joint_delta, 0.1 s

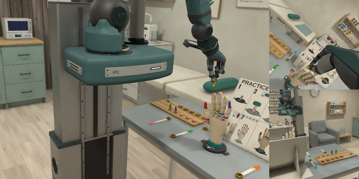R joints -90 32 126 -18 0, 45 501 301, 0 5 -100, 0 100 5, 0, tips 15 39 124, 17 54 125, 6 44 69. Torso joints 870. Base. Camera 767 -366 587, -80 52 -31, 54 84 5

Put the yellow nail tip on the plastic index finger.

R501501501498504500t501503499i501497499m500500500 B500500500
